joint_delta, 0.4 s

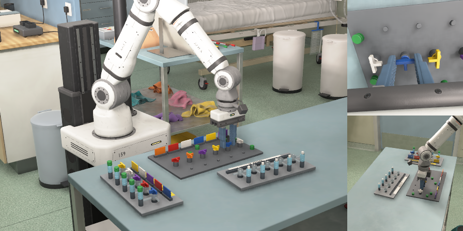R joints -21 23 115 0 42 27, 500 167 895, 1 0 -100, -11 -99 0, 29. Torso joints 445. Base. Camera 1713 -1031 1604, -74 59 -34, 63 77 -3

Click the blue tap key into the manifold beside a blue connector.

R500489495500516499471 B500500500
